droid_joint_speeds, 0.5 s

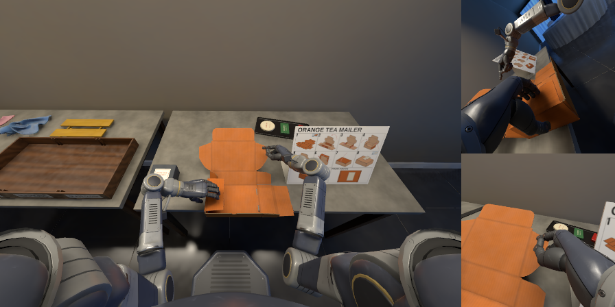R joints -6 11 24 93 39 -65 -12, 537 -171 941, 18 55 -81, 98 -5 18, 0, tips 33 78 94, 28 106 124, 5 40 64, -10 38 58, -22 38 55. L joints -36 1 51 93 58 -98 -93, 367 95 879, 8 -37 -93, -9 92 -37, 64, tips 15 -7 124, 21 -86 125, 4 -86 126, -13 -88 122, -28 -89 109. Torso joints 671. Base. Head 0 52. Camera 107 0 1526, 62 0 -78, 0 -100 0

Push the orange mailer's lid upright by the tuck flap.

[0.08, 0.84, -0.07, -0.89, -0.42, -0.49, 0.57, 1.00, 0.000, 0.000, 0.000, 0.000, 0.000, 0.000, 0.000, 0.000, 0.000, 0.000, 0.000, 0.000, 0.000, 0.000, 0.000, -0.01, -0.02, 0.00, 0.02, 0.01, 0.01, 0.01, 0.35, 0.000, 0.000, 0.000, 0.000, 0.000, 0.000, -0.001, -0.001, -0.002, 0.000, 0.000, 0.000, 0.000, 0.000, 0.000, 0.000, 0.000, 0.000, 0.000, 0.00, 0.00]
